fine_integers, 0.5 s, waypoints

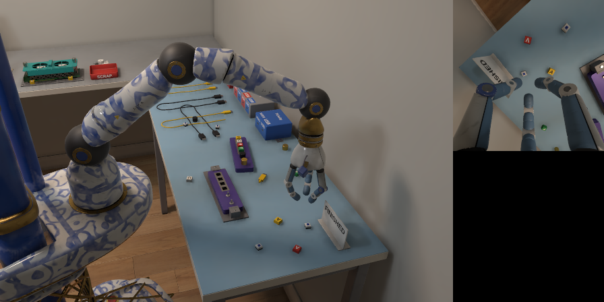R 447 -422 117, -8 -10 -99, 0 99 -11, 26, tips 0 -21 147, 18 10 147, -18 10 147. Base. Camera -258 -909 806, 55 63 -55, 76 -66 1
44654,-42182,11746,-83,-30602,1615,2555,0,-2104,14668,1782,1040,14664,-1783,1043,14665,0,0,0

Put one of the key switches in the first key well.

46398,-42873,4665,-890,-31465,54,2590,0,-2066,14676,1818,1097,14715,-1818,1098,14715,8,-1,0
